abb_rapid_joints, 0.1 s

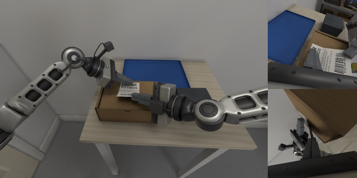R joints 93 44 -125 132 151 32 -133, 387 7 120, 50 81 -31, -53 0 -85, 0. L joints 41 32 -39 101 -98 68 -38, 479 37 101, 17 -78 -60, -98 -19 -2, 0. Torso joints 341. Base. Head 2 46. Camera 120 3 435, 69 3 -72, 4 -100 0
T_ROB_R: MoveAbsJ [93.0,44.5,-125.2,131.9,150.6,31.7,-132.9], vmax, fine, tool0;
T_ROB_R: g_MoveTo 0.2;
T_ROB_L: MoveAbsJ [41.1,32.1,-38.9,100.6,-98.3,67.8,-37.5], vmax, fine, tool0;
T_ROB_L: g_MoveTo 0.0;
Set_torso [341.1];
Set_base [0.0,0.0,0.0];
Set_head [2.2,46.2];

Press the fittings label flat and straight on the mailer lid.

T_ROB_R: MoveAbsJ [93.1,44.5,-125.2,131.9,150.7,31.7,-132.9], vmax, fine, tool0;
T_ROB_R: g_MoveTo 11.2;
T_ROB_L: MoveAbsJ [41.0,32.0,-39.3,100.1,-98.7,68.2,-37.6], vmax, fine, tool0;
Set_base [0.1,0.0,0.0];
